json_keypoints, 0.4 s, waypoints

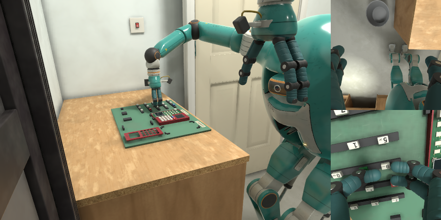R 487 -395 23, 1 6 -100, 10 99 6, 13, tips 0 -16 130, 12 15 131, -12 14 130. L 414 217 243, 0 0 -100, 0 -100 0, 126, tips 0 75 145, 12 -74 147, -12 -74 147. Base. Camera 735 570 354, -27 -90 -33, -95 31 -5
{"right": {"points": [486.5, -402.0, 142.5, 485.8, -410.9, 21.7, 489.0, -378.1, 23.8], "thumb": [0.0, -15.8, 129.6], "index": [11.5, 14.9, 130.5], "middle": [-11.5, 13.9, 130.0]}, "left": {"points": [413.6, 216.9, 362.6, 413.7, 143.7, 242.7, 413.6, 289.8, 242.5], "thumb": [0.0, 75.1, 145.4], "index": [11.5, -74.1, 146.5], "middle": [-11.5, -74.1, 146.5]}, "base": [0.0, 0.0, 0.000]}

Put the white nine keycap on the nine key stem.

{"right": {"points": [486.2, -401.9, 137.2, 485.6, -411.1, 16.4, 488.6, -377.8, 18.5], "index": [11.5, 15.0, 130.5], "middle": [-11.5, 13.7, 129.9]}, "left": {"points": [413.6, 217.0, 362.5, 413.6, 143.8, 242.6, 413.6, 289.9, 242.4]}}
